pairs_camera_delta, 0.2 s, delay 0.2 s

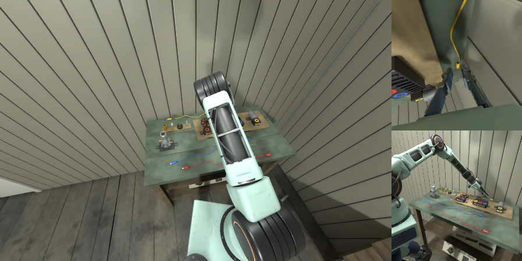R 244 -164 956, 56 11 82, -43 -81 40, 25. Base. Camera 683, 0 -64 -77

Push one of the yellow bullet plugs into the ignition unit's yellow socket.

position x=+18 y=-6 z=+21 rotation rx=-8.1 ry=+3.5 rz=-1.5 | base forward=+0 left=+0 turn_left=+0.0
